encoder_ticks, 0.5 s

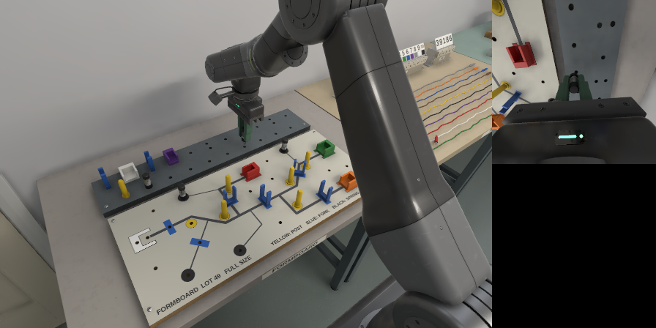R joints 2 54 64 0 62 89, 672 -82 52, 0 0 -100, 100 0 0, 16. Torso joints 434. Base. Camera 100 306 591, 60 -41 -69, -55 -83 2
2065,2660,2779,2047,2753,3057,16,434,0,0,2048

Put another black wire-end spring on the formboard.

1995,2513,2965,2046,2712,3128,0,434,0,0,2048
